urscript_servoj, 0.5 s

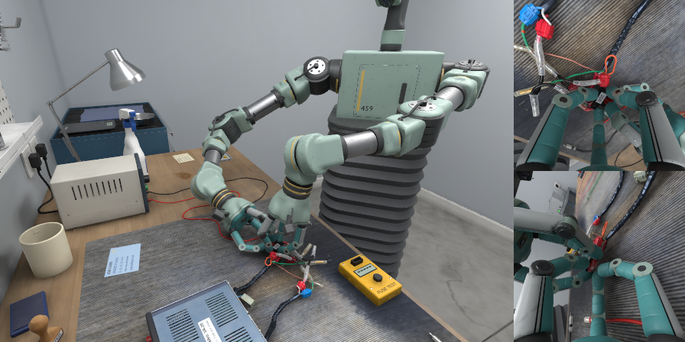R joints 40 53 -55 79 -59 55 -102, 552 -228 25, 34 86 -38, -14 -35 -93, 10, tips 0 -25 139, 7 2 134, -7 2 134. L joints 79 -21 -90 34 -119 86 -21, 561 -204 36, 4 -21 -98, 64 -75 19, 19, tips 0 19 146, 9 -5 145, -19 -12 146. Torso joints 404. Camera 1082 -72 469, -86 -30 -41, -33 94 0
servoj([0.6945, 0.9297, -0.9634, 1.3829, -1.0247, 0.9524, -1.7768]) # right
rq_move(237) # right
set_thumb([0.000, -0.025, 0.139]) # right
set_index([0.007, 0.002, 0.134]) # right
set_middle([-0.007, 0.002, 0.134]) # right
servoj([1.3827, -0.3605, -1.5639, 0.5982, -2.0750, 1.5022, -0.3614]) # left
rq_move(221) # left
set_thumb([0.000, 0.019, 0.146]) # left
set_index([0.009, -0.005, 0.145]) # left
set_middle([-0.019, -0.012, 0.146]) # left
set_torso([0.404])

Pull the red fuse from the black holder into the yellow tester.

servoj([0.6962, 0.9235, -0.9661, 1.3839, -1.0290, 0.9439, -1.7696]) # right
rq_move(243) # right
set_index([0.004, 0.002, 0.132]) # right
set_middle([-0.004, 0.002, 0.133]) # right
servoj([1.3828, -0.3598, -1.5641, 0.5999, -2.0755, 1.5023, -0.3602]) # left
rq_move(249) # left
set_thumb([0.000, -0.002, 0.135]) # left
set_index([-0.014, 0.009, 0.127]) # left
set_middle([0.006, 0.005, 0.129]) # left
